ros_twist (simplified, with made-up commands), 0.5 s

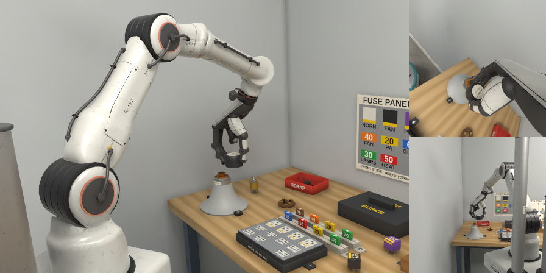R 675 -59 178, -4 -15 -99, 28 95 -15, 50, tips 21 31 176, 35 102 178, 8 103 178, -14 61 79, -31 59 72. Base. Camera -452 -544 536, 86 45 -22, 44 -89 -7

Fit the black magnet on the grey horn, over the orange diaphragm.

twist: {linear: {x: 0.003, y: 0.086, z: -0.036}, angular: {x: 0.01, y: 0.00, z: 0.70}}
gripper: {position: 0.035}
thumb: {thumb_x: 0.000, thumb_y: 0.000, thumb_z: 0.000}
index: {index_x: 0.000, index_y: 0.000, index_z: 0.000}
middle: {middle_x: 0.000, middle_y: 0.000, middle_z: 0.000}
ring: {ring_x: 0.000, ring_y: 0.000, ring_z: 0.000}
little: {little_x: 0.000, little_y: 0.000, little_z: 0.000}
cmd_vel: {linear: {x: 0.000, y: 0.000}, angular: {z: 0.000}}
